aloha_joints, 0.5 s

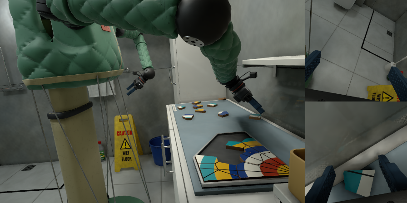R joints 72 26 -104 98 -153 76 -77, 821 -17 60, 65 -14 -75, -21 -98 0, 70. L joints 7 97 -72 142 91 -77 64, 64 433 122, -82 -14 -55, -29 94 20, 110. Torso joints 858. Camera 516 -877 305, -20 96 -20, 98 18 -11
[0.124, 1.692, -1.254, 2.470, 1.585, -1.338, 1.112, 1.00, 1.256, 0.447, -1.816, 1.710, -2.678, 1.326, -1.343, 0.64, 0.858]

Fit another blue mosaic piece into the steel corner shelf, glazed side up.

[0.125, 1.692, -1.253, 2.468, 1.587, -1.338, 1.109, 1.00, 1.246, 0.443, -1.822, 1.696, -2.688, 1.308, -1.344, 0.64, 0.858]
